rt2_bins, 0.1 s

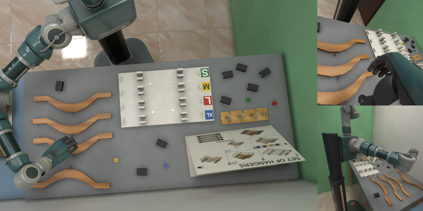R 403 -392 961, -1 0 -100, -41 91 1, 56, tips 15 12 124, 21 82 125, 4 82 125, -12 83 122, -27 85 109. Base. Camera 565 -24 2119, -12 6 -99, 46 89 -1

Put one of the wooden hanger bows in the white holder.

0 128 126 122 128 127 143 107 128 128 128 128 128 128 128 128 128 128 128 128 128 128 128 128 128 128
